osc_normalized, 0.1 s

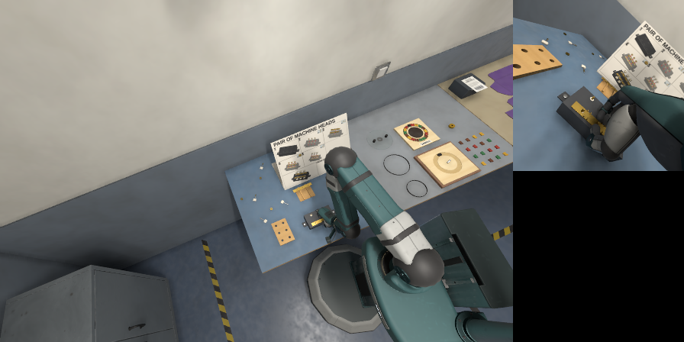R 197 -284 31, 7 -5 -100, 33 -94 7, 5, tips 18 32 107, 18 58 109, 6 45 63. Base. Camera 409 46 1205, 6 -50 -87, -98 12 -13

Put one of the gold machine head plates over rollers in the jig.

[0.000, 0.000, 0.000, 0.000, 0.000, 0.000, 0.74, -0.001, -0.011, -0.003, -0.003, 0.020, -0.002, 0.000, -0.003, 0.010, 0.000, 0.000, 0.000]
